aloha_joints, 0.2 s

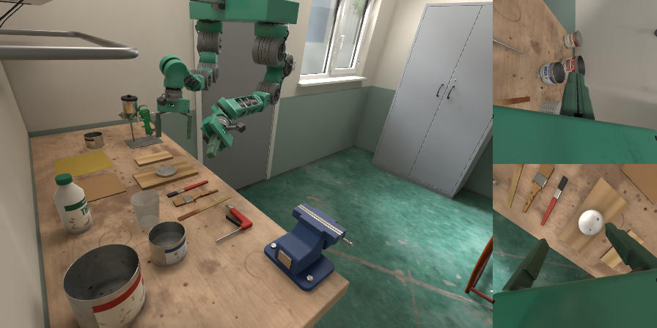R joints -44 19 53 38 140 120 134, 454 213 192, 15 17 -97, 76 -64 0, 104. L joints 21 -67 96 65 125 38 96, 483 518 230, 68 67 -31, 56 -19 81, 0. Torso joints 396. Base. Camera 838 1077 564, -59 -66 -47, -77 64 6
[0.367, -1.170, 1.680, 1.143, 2.190, 0.658, 1.675, 0.00, -0.775, 0.334, 0.926, 0.667, 2.445, 2.100, 2.334, 1.00, 0.396, 0.000, 0.000, 0.000]

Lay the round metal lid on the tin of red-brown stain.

[0.368, -1.172, 1.680, 1.144, 2.191, 0.657, 1.674, 0.00, -0.777, 0.332, 0.927, 0.669, 2.445, 2.100, 2.335, 1.00, 0.396, 0.016, -0.022, 0.000]
